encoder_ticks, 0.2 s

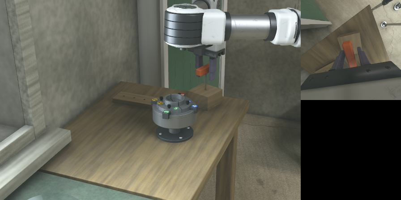R joints -13 95 95 125 89 83 23, 497 -299 105, 0 0 -100, -71 70 0, 40. Torso joints 663. Base. Camera 695 1112 687, -1 -90 -43, -100 3 -3
1902,3124,3128,3468,3058,2997,2310,40,663,0,0,2048

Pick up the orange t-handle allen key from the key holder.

1906,3112,3151,3467,3082,2984,2306,40,663,0,0,2048
